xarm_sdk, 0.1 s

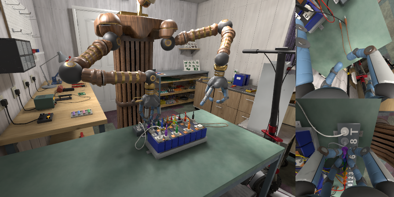R 439 -110 87, 1 0 -100, -71 71 0, 32, tips 0 -25 179, 26 0 179, 0 26 179, -26 0 179. L 570 322 188, 0 0 -100, -99 -14 0, 25, tips 0 22 163, 143 0 160, 0 -22 163, -143 0 160. Base. Camera 1189 -501 529, -84 42 -33, 45 90 1
right.set_servo_cartesian([439.0, -109.7, 87.0, -179.9, 0.4, -134.9])
right.set_gripper_position(139)
right.move_thumb(0.0, -25.5, 179.1)
right.move_index(25.6, -0.1, 178.8)
right.move_middle(-0.1, 26.0, 179.1)
right.move_ring(-25.6, -0.3, 179.2)
left.set_servo_cartesian([570.0, 321.5, 188.2, -179.8, 0.1, -82.1])
left.set_gripper_position(107)
left.move_thumb(0.0, 21.9, 163.1)
left.move_index(143.3, 0.4, 160.0)
left.move_middle(0.3, -22.2, 163.2)
left.move_ring(-143.2, 0.1, 160.1)
base.move(0.0, 0.0, 0.0)

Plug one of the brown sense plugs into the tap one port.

right.set_servo_cartesian([439.6, -110.0, 116.5, -179.9, 0.3, -134.9])
right.set_gripper_position(134)
right.move_thumb(0.0, -25.0, 179.2)
right.move_index(24.5, -0.1, 178.8)
right.move_middle(0.2, 25.8, 179.1)
right.move_ring(-25.1, -0.5, 179.2)
left.set_servo_cartesian([584.3, 357.3, 166.2, -179.9, 0.0, -67.6])
left.set_gripper_position(108)
left.move_thumb(0.0, 21.7, 162.5)
left.move_index(147.4, 0.4, 156.0)
left.move_middle(0.3, -22.1, 163.3)
left.move_ring(-147.3, 0.0, 156.0)
base.move(-0.1, -0.1, 0.0)
